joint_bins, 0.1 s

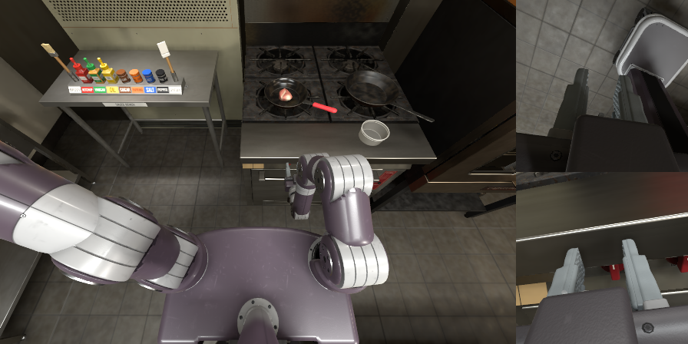R joints -6 64 66 64 4 -99 1, 490 -159 901, 99 3 -10, 3 -100 1, 40. L joints 68 3 33 116 0 28 -54, 168 456 1073, 0 0 -100, 26 -97 0, 27. Torso joints 830. Base. Head 0 60. Camera 8 1 1689, 50 0 -87, 0 -100 0

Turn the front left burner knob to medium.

127 154 114 106 131 134 128 108 128 128 128 128 128 128 128 74 128 128 128 128 128 128
